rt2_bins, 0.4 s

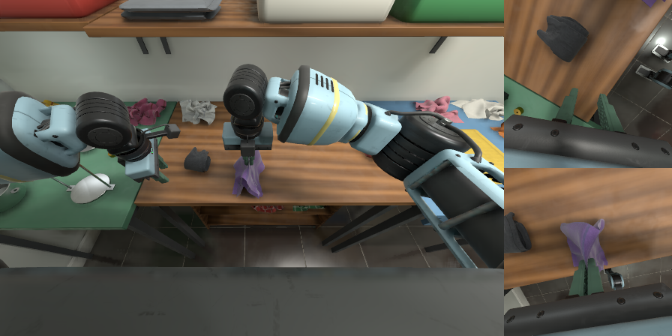R 491 9 897, 5 0 -100, 0 -100 0, 3. L 461 249 880, 17 1 -99, -95 -27 -17, 35. Base. Head 0 54. Camera 198 0 1269, 58 0 -81, 0 -100 0

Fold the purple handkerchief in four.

0 128 118 152 128 123 128 255 128 128 128 128 128 128 175 128 128 128 128 128
